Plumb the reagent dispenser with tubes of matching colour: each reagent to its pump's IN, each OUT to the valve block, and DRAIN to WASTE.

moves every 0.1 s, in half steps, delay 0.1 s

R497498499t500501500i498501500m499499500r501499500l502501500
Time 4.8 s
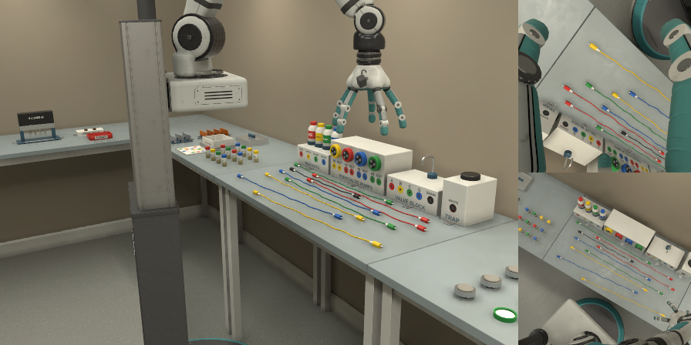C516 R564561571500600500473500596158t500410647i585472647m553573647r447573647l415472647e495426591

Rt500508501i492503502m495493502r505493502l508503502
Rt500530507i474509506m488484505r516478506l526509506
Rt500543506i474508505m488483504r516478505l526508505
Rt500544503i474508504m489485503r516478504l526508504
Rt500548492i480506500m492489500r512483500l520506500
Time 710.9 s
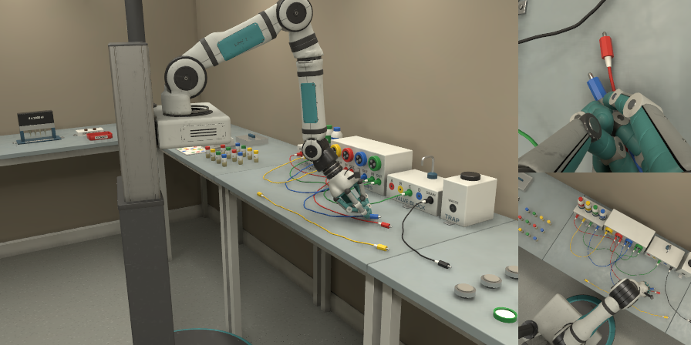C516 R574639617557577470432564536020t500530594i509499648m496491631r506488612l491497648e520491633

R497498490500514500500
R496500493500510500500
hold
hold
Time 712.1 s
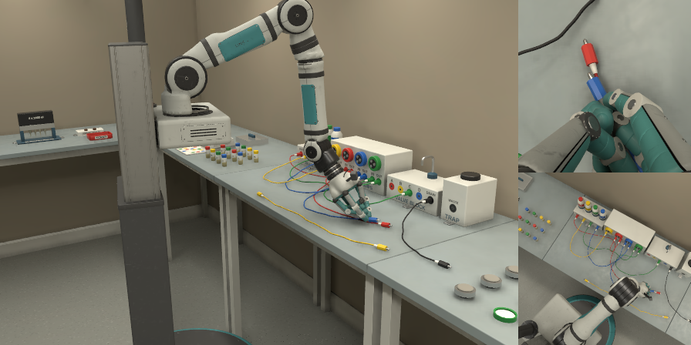C516 R574640616554577465435564541020t500530594i509499648m496491631r506488612l491498648e521492634

Ri500500499l501500500
Rt500497504i500499500l500499500
hold
hold
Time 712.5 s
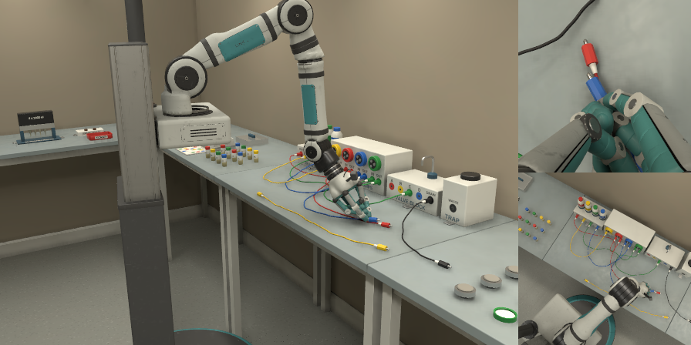C516 R574640616554577465435564541019t500529593i509498648m496491631r506488612l491497648e521492634

Rt500498505
hold
Rt500499506
Rt500499507
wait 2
Ri503498500l497499500
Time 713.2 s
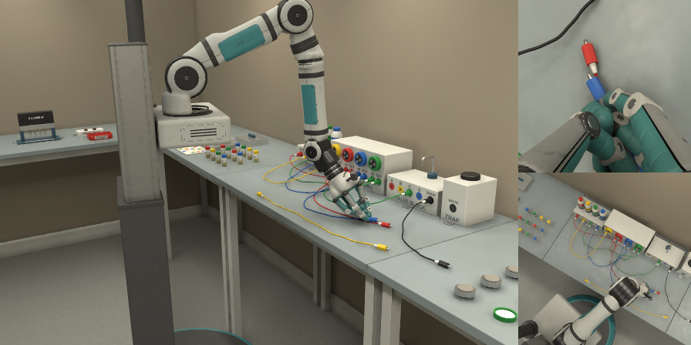C516 R574640616554577465435564541020t500530594i509498648m496491631r506488612l490497648e521492634

Rt500497504
hold
Ri503499500l497499500
Ri503499500l497499500
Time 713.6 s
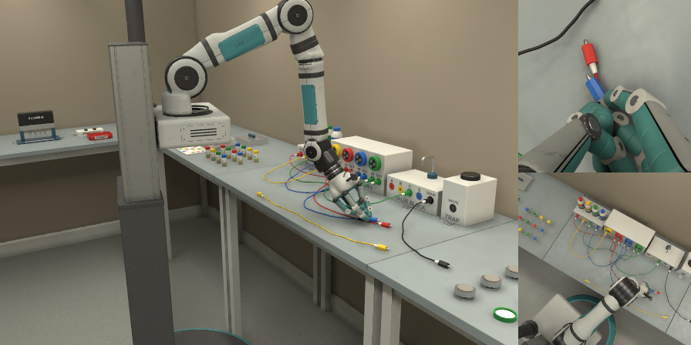C516 R574640616554577465435564541019t500529592i512496648m496491631r506488612l488496648e521492634

Ri503499500
Rt500499506i502499500l499499500
Rt500499506i500500499l501500499
Rt500499507l501500499
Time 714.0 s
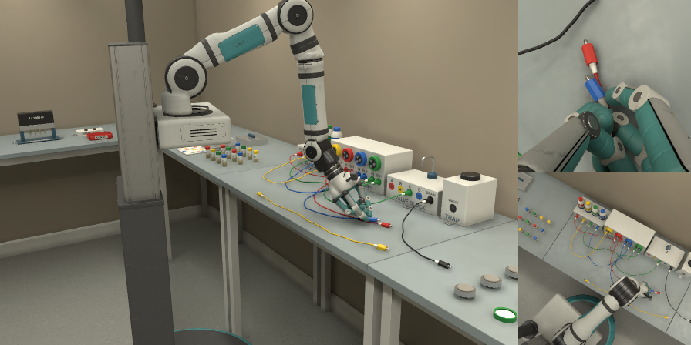C516 R574640616554577465435564541019t500529594i514496648m496491631r507487612l486495648e521492634

hold
hold
Rt500497504
Rt500497504r504498494
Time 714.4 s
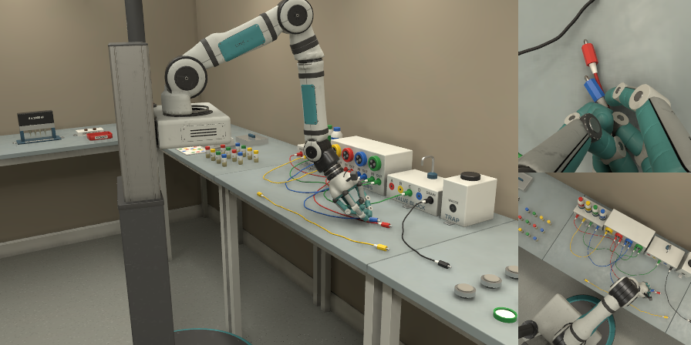C516 R574640616554577465435564541019t500530594i513496647m496491631r506488613l487496647e521492634

hold
hold
hold
Rt500498506
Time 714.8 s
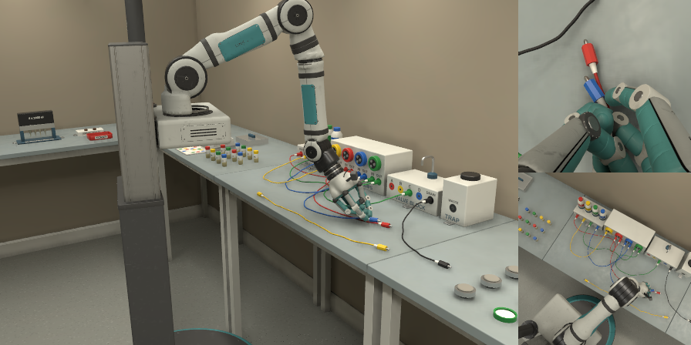C516 R574640616554577465435564541019t500529593i513496647m496491631r507488612l487496647e521492634

Rt500499506
Rt500499507
hold
hold
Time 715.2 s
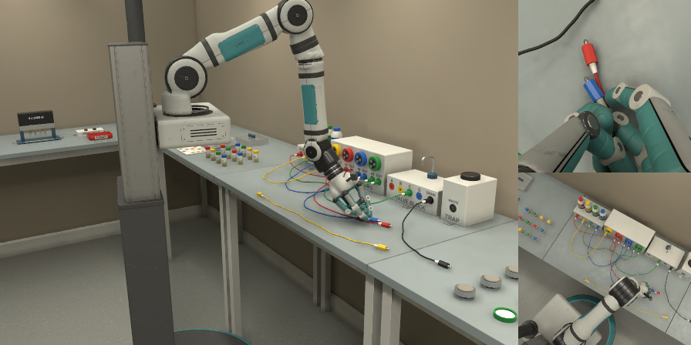C516 R574640616554577465435564541020t500530594i513496647m496491631r507488612l487496647e521492634

Rt500498504
R499500498t500497504r504498493
R500506500
R501510502t500498505
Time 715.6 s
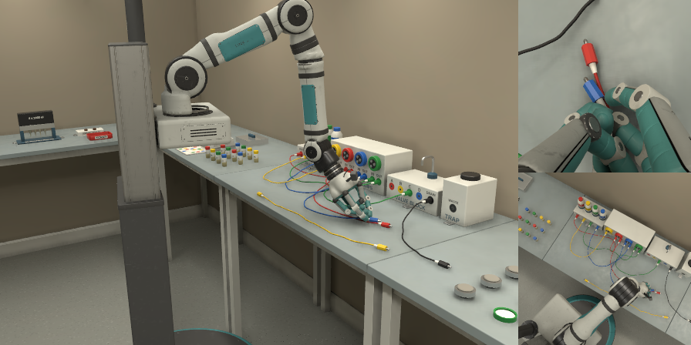C516 R574641616554577465435564541019t500529593i513496647m496491631r507488612l487496647e521493634

R501506502
Rt500499506
Rt500498507
hold
